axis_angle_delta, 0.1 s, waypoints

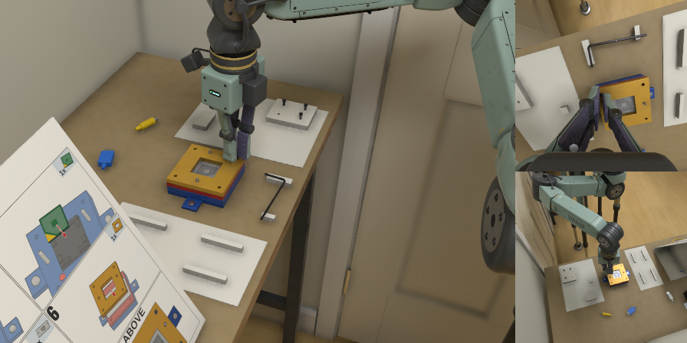R 589 -236 47, 0 0 -100, 47 88 0, 5. Base. Camera 494 461 594, 6 -76 -64, -99 -10 3

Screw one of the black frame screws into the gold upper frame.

position: -0.3 -0.4 0.0; rotation: 0.01 0.00 -1.00 43.7; gripper: 0.0
base: 0.0 0.1 0.0
